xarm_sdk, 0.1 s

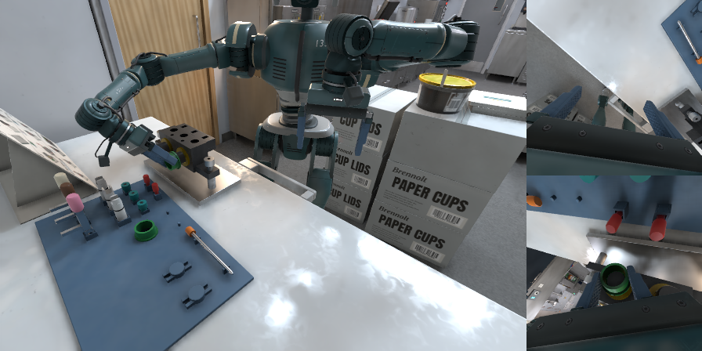R 466 -315 102, -30 64 -71, -44 -75 -49, 45. L 515 110 234, 0 0 -100, 0 -100 0, 110. Base. Camera 1039 77 498, -81 -17 -56, -21 98 2
right.set_servo_cartesian([466.3, -315.1, 102.0, -145.2, 30.0, -10.9])
right.set_gripper_position(346)
left.set_servo_cartesian([514.6, 109.9, 234.4, -180.0, 0.0, 0.0])
left.set_gripper_position(850)
base.move(0.0, 0.0, 0.0)

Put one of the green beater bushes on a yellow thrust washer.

right.set_servo_cartesian([454.5, -308.4, 102.0, -145.2, 30.1, -10.9])
right.set_gripper_position(269)
left.set_servo_cartesian([514.6, 110.0, 234.4, -180.0, 0.0, 0.0])
base.move(0.1, -0.1, 0.0)
